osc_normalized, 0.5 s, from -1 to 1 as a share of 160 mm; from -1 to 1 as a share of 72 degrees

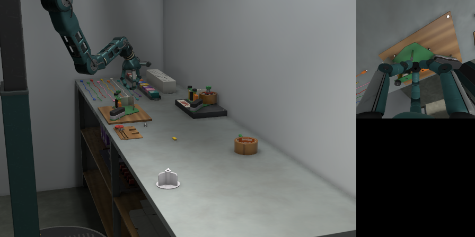R 459 315 945, 1 0 -100, -86 -51 0, 19, tips 0 -17 152, 15 9 151, -16 9 152. Base. Camera -117 -2298 1526, 29 92 -27, 95 -30 0

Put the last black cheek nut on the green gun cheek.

[-0.339, 0.183, -0.184, -0.004, 0.003, 0.101, 0.94, 0.000, 0.000, 0.000, 0.000, 0.000, 0.000, 0.000, 0.000, -0.006, 0.000, 0.000, 0.000]
